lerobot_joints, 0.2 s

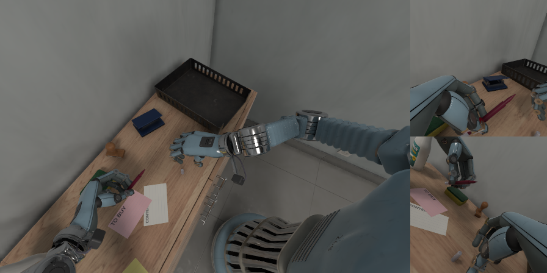R joints 47 27 -49 122 23 -83 44, 468 81 884, -4 0 -100, 84 54 -4, 47, tips 16 58 127, 25 121 127, 6 122 127, -11 122 122, -27 125 106. L joints 12 56 8 100 91 -65 15, 506 276 920, -24 -63 -74, -97 21 13, 5, tips 16 -76 126, 25 -98 127, 6 -97 127, -11 -97 122, -28 -97 106. Torso joints 361. Camera 281 226 1448, 35 -37 -86, -66 -75 6
{"right_j1.pos": 47.3, "right_j2.pos": 27.2, "right_j3.pos": -48.7, "right_j4.pos": 122.0, "right_j5.pos": 23.0, "right_j6.pos": -82.5, "right_j7.pos": 44.3, "right_grip.pos": 43, "right_thumb_x.pos": 16.1, "right_thumb_y.pos": 57.7, "right_thumb_z.pos": 127.4, "right_index_x.pos": 24.9, "right_index_y.pos": 120.7, "right_index_z.pos": 127.1, "right_middle_x.pos": 6.0, "right_middle_y.pos": 121.5, "right_middle_z.pos": 127.2, "right_ring_x.pos": -11.3, "right_ring_y.pos": 122.2, "right_ring_z.pos": 122.3, "right_little_x.pos": -27.4, "right_little_y.pos": 125.0, "right_little_z.pos": 105.9, "left_j1.pos": 11.7, "left_j2.pos": 56.4, "left_j3.pos": 8.2, "left_j4.pos": 100.5, "left_j5.pos": 91.3, "left_j6.pos": -64.7, "left_j7.pos": 14.8, "left_grip.pos": 5, "left_thumb_x.pos": 16.3, "left_thumb_y.pos": -76.0, "left_thumb_z.pos": 126.1, "left_index_x.pos": 24.5, "left_index_y.pos": -97.8, "left_index_z.pos": 127.2, "left_middle_x.pos": 6.5, "left_middle_y.pos": -97.5, "left_middle_z.pos": 126.7, "left_ring_x.pos": -11.2, "left_ring_y.pos": -96.5, "left_ring_z.pos": 122.0, "left_little_x.pos": -27.9, "left_little_y.pos": -96.7, "left_little_z.pos": 106.1, "t1.pos": 361.0}

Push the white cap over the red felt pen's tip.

{"right_j1.pos": 47.6, "right_j2.pos": 24.7, "right_j3.pos": -50.7, "right_j4.pos": 119.1, "right_j5.pos": 19.5, "right_j6.pos": -80.3, "right_j7.pos": 44.2, "right_grip.pos": 44, "right_thumb_x.pos": 16.0, "right_thumb_y.pos": 56.0, "right_thumb_z.pos": 126.9, "right_index_x.pos": 24.9, "right_index_y.pos": 121.3, "right_index_z.pos": 127.1, "right_middle_x.pos": 6.1, "right_middle_y.pos": 121.2, "right_middle_z.pos": 127.2, "right_ring_x.pos": -11.3, "right_ring_y.pos": 122.0, "right_ring_z.pos": 122.3, "right_little_x.pos": -27.3, "right_little_y.pos": 124.8, "right_little_z.pos": 105.9, "left_j1.pos": 10.8, "left_j2.pos": 56.8, "left_j3.pos": 10.4, "left_j4.pos": 97.5, "left_j5.pos": 94.4, "left_j6.pos": -66.2, "left_j7.pos": 14.8, "left_grip.pos": 0, "left_thumb_x.pos": 16.9, "left_thumb_y.pos": -83.2, "left_thumb_z.pos": 123.3, "left_index_x.pos": 24.1, "left_index_y.pos": -92.7, "left_index_z.pos": 125.5, "left_middle_x.pos": 6.4, "left_middle_y.pos": -96.3, "left_middle_z.pos": 126.3, "left_ring_x.pos": -11.1, "left_ring_y.pos": -95.4, "left_ring_z.pos": 122.2, "left_little_x.pos": -27.8, "left_little_y.pos": -96.9, "left_little_z.pos": 106.0, "t1.pos": 361.0}
